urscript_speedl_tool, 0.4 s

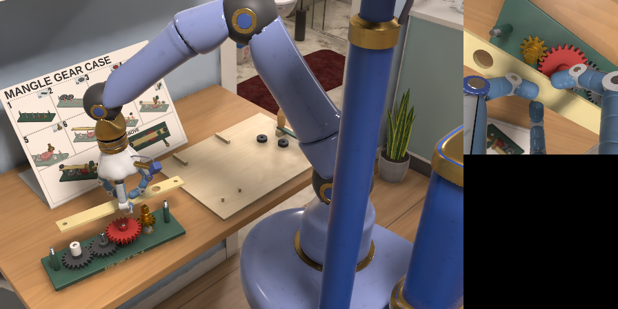R -235 747 886, 6 100 2, -81 6 -59, 22, tips 0 -11 127, 23 8 131, -22 6 131. Base. Camera 843, -1 58 82, 100 1 0

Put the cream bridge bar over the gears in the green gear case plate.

speedl(in_tool([0.032, 0.082, -0.003, 0.04, 0.01, 0.00]), a=5)
rq_move(241)
set_thumb([0.000, 0.000, 0.000])
set_index([0.000, 0.000, 0.000])
set_middle([0.000, 0.000, 0.000])
set_base([0.000, 0.000, 0.000])
